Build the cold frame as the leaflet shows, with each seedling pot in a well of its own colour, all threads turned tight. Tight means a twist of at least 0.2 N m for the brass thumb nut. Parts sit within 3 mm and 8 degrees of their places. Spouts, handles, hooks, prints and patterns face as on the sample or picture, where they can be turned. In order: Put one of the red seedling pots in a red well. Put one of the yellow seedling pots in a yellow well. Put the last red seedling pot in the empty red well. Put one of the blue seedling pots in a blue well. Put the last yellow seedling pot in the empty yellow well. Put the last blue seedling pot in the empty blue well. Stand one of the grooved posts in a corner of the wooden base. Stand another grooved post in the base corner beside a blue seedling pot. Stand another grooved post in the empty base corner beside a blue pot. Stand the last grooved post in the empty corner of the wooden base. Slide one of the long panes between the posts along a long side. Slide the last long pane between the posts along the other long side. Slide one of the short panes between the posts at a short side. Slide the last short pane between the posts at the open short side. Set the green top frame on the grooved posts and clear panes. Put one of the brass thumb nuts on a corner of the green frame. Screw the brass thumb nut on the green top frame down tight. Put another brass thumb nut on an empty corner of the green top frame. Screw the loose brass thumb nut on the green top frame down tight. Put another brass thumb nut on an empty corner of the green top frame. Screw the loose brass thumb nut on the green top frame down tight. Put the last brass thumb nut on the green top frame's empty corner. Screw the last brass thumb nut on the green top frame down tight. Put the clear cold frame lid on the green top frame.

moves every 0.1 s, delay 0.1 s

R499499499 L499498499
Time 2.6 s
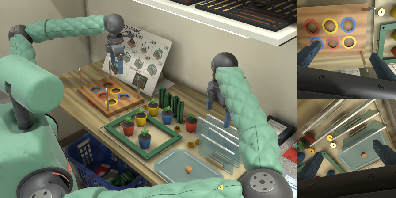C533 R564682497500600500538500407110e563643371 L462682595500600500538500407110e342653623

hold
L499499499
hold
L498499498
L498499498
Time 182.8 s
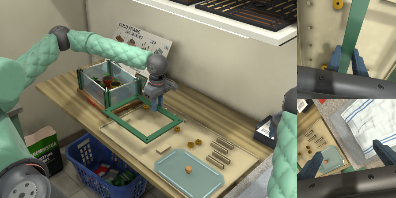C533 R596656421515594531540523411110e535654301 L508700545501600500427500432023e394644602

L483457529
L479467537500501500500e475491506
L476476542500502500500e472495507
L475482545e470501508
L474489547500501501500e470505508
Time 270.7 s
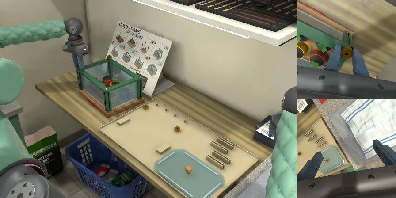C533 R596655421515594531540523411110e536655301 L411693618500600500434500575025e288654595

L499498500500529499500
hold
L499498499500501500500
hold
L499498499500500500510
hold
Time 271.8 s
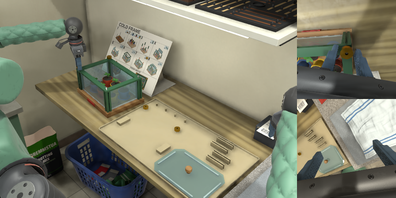C533 R596655421515594531540523411110e535654301 L411693618500600500458500591035e287653595

L499499499500446500500e503495501
L499499499500446500500
L500498499500447500500
L499499500500446500500
L499499500500445500500e505496502
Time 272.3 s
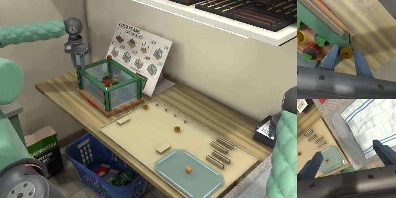C533 R596655421515594531540523411110e536655301 L411693617500600500402500518035e287653595

L499499500500446500500
L499498499500447500500
L499499499500447500500
L499499499500445500500e506496502
L499499500500446500500
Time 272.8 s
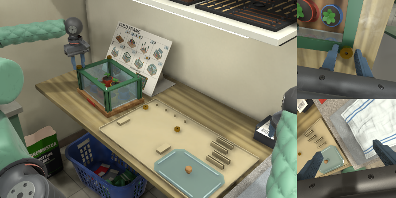C533 R596655421515594531540523411110e536654301 L411693618500600500430500429035e287653595

L499498500500445500500
L499499499500446500500e506495502
L499499499500447500500
L499498499500446500500
L499499500500445500500
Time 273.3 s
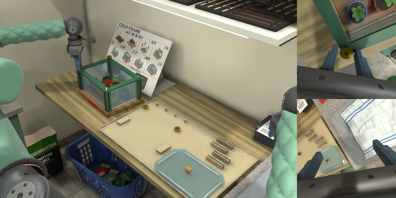C533 R596655421515594531540523411110e536654301 L411693618500600500521500402035e287652595

L499499500500446500500e505496502
L499499500500445500500
L499498499500446500500
L499499499500447500500e505497502
L499499499500446500500
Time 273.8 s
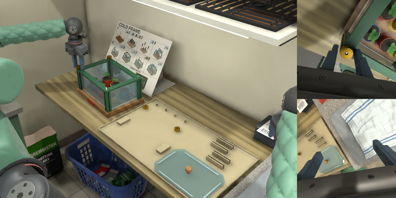C533 R596655421515594531540523411110e536654301 L411693618500600500596500472035e287652595

L499499499500446500500e503494501
L499499500500452500500
L500498500500472499500
hold
hold
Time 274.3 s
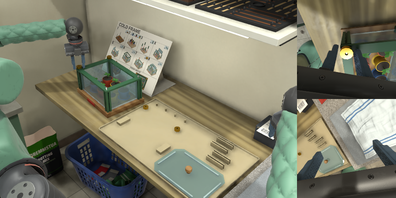C533 R596655421515594531540523411110e536654301 L411693618500600500593500536035e287651594

L499499499500500500464
hold
hold
L499498500
L499498500500501500500
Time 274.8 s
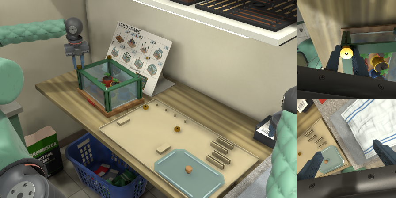C533 R596655421515594531540523411110e536654301 L411693617500600500593500536025e287651594

L499498500500517500500
L499498500500539500500
L499498500500552500500
L499498500500556500500e504497502
L499498500500557500500
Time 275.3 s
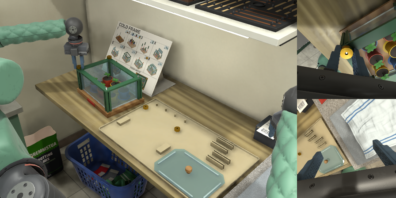C533 R596655421515594531540523411110e536654301 L411693617500600500596500472025e287652595

L499498500500558500500
L499498500500557499500e505499502
L499498500500556499500
L499498500500557499500e505498502
L499498500500557500500
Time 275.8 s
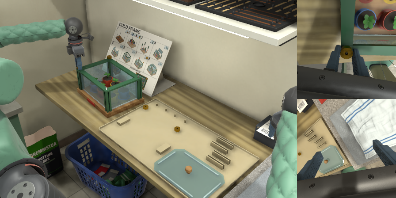C533 R596655421515594531540523411110e536654301 L411693618500600500515500401025e287652595

L499498499500551500500
L499498499500546500500e505497502
L499498499500541500500
L499498499500541500500
L499498499500541500500
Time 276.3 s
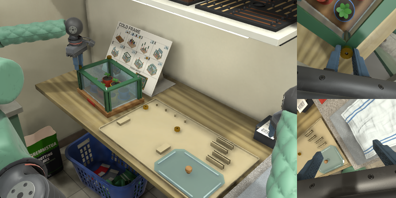C533 R596655422515594531540523411110e535654301 L411693618500600500445500417025e287653595

L499498499500541500500e505497502
L499498499500541500500
L499498499500541500500
L499498499500541500500
L499498499500541500500e505496502
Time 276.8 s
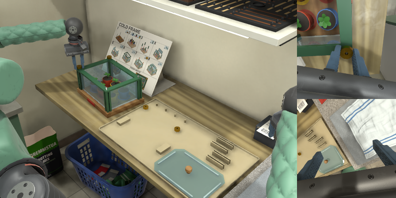C533 R596655422515594531540523411110e535654301 L411693618500600500402500483026e287653595

L499498499500541500500
L499498499500542500500
L499499499500534500500
L499499500500522500500
L499499500500515500500
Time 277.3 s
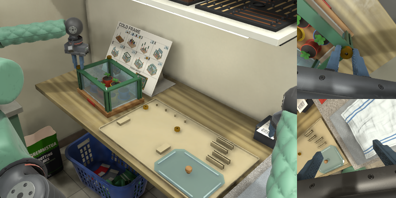C533 R596655421515594531540523411110e535654301 L411693617500600500407500537024e288653595

L499499500500514500500
L499499500500500500500
L499499499500494500500
hold
hold
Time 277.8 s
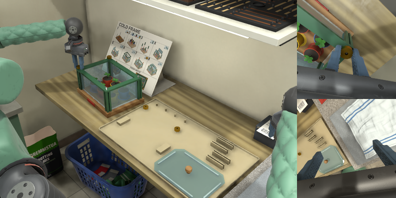C533 R596655422515594531540523411110e536654301 L411693618500600500409500542024e288654595

hold
L499499499500502500500
L499499499500505500500
L499499499500505500500
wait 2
L499499500500502500518
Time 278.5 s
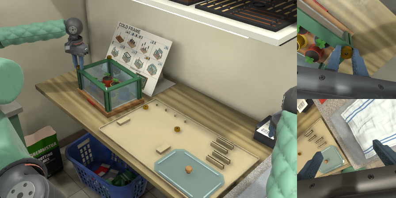C533 R596655421515594531540523411110e536654301 L411693617500600500411500545024e288654595

hold
hold
hold
L499497499
L499489499
L500480498
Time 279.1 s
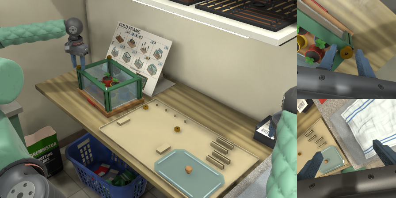C533 R596655422515594531540523411110e536654301 L411693617500600500411500546042e288653595

L507477494500499500500
L516481488500498500500
L529487479500495500500e529478510
L539492472500490500500
L541495470500485500500
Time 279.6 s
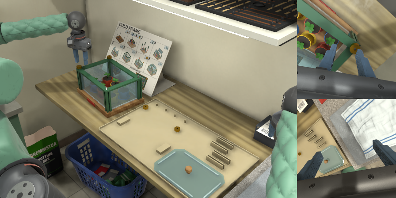C533 R596655421515594531540523411110e536654301 L420684611500600500409500541042e298645599

L539499471500482500500
L537501472500481499500e540480509
L536502473500480499500
L535502473500480499500
L535503474500480500500
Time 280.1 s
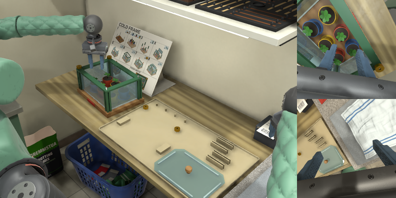C533 R596655421515594531540523411110e535654301 L441685597500600500400500509042e317636603

L535502475500480500500e544484505
L535503474500481499500e544483503
L535502474500480499500e545485502
L534502475499480499500e545488501
L534502475499481499500e546488499
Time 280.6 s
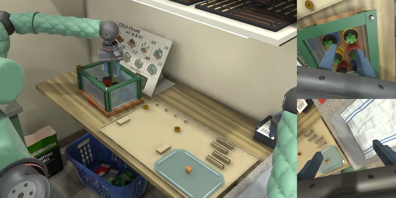C533 R596656421515594531540523411110e535654301 L461687584500600500404500473042e338628605

L534503475500481500500e547487498
L535503475500481500500e548487496
L535502475500481499500
L534502475500481499500
L534502475500480500500e547491492
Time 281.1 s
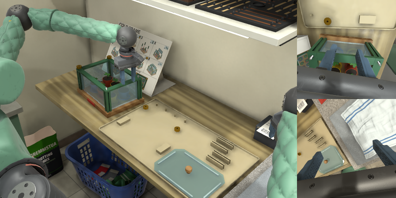C533 R596656421515594531540523411110e535654301 L480689571500600500419500442042e360622603

L534503475500480500500e548490490
L535503474500480499500e548491488
L535503474500480499500e547493487
L534503474500481499500e547495486
L534503475500481500500e547496485
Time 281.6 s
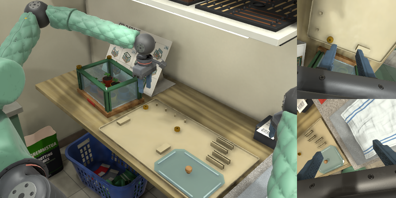C533 R596656421515594531540523411110e535654301 L499691557500600500445500416042e382616597

L535505475500481500500e548497483
L536509474500481499500e549500481
L536513473500482499500e549503480
L537520473500484499500e551509480
L536528474500488499500e551514480
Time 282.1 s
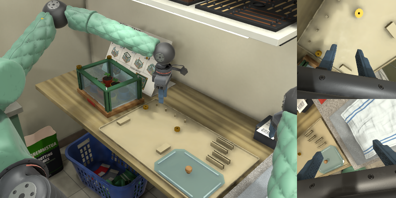C533 R596656421515594531540523411110e535654301 L519696544500600500476500403042e405615588

L530536478500493499500e546520483
L520540485e537524488
L510534492e526524494
L503523497e516518497
L499510499e511510497
